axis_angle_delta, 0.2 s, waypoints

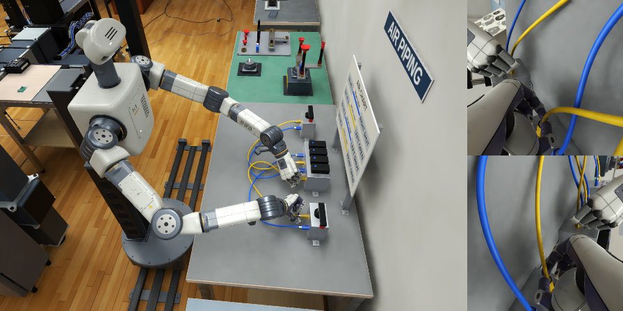R 753 -247 888, 71 -12 -69, 0 99 -17, 0, tips 18 36 106, 20 53 108, 6 43 72, -10 40 64, -21 39 58. L 756 -70 886, 71 9 -70, 5 98 18, 0, tips 18 -36 106, 19 -53 108, 7 -45 63, -11 -43 56, -22 -42 51. Base. Camera 599 -877 1895, -9 68 -73, 99 10 -4

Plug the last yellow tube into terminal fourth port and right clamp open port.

right position: 0.3 0.0 0.1; rotation: 0.75 0.01 0.67 0.1; gripper: 0.1; thumb: 0.1 0.9 -0.4; index: 0.1 -0.8 -0.4; middle: 0.0 0.0 -0.3; ring: 0.0 0.0 -0.3; little: 0.1 0.1 -0.3
left position: 0.0 0.0 0.0; gripper: 0.0; thumb: 0.0 -0.6 -0.3; index: 0.1 0.6 -0.4; middle: 0.0 0.0 0.0; ring: 0.0 0.0 0.0; little: 0.0 0.0 0.0
base: 0.0 0.0 0.0
